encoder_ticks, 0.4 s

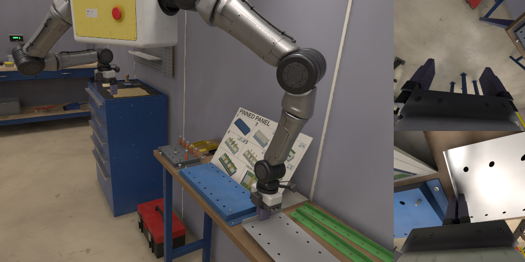R joints -2 65 -80 81 25 -17 93, 86 -501 29, 0 1 -100, -52 -85 -1, 2. L joints -27 45 7 126 43 -94 20, 265 411 291, 0 0 -100, 0 -100 0, 94. Torso joints 711. Base. Camera -724 -710 625, 81 48 -35, 52 -85 3
2028,2783,1138,2964,2333,1852,3108,2,1746,2560,2132,3480,2542,974,2276,94,711,0,0,2048

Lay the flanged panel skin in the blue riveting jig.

2005,2844,1167,3067,2311,1791,3135,0,1745,2560,2132,3480,2541,974,2275,94,712,0,0,2048
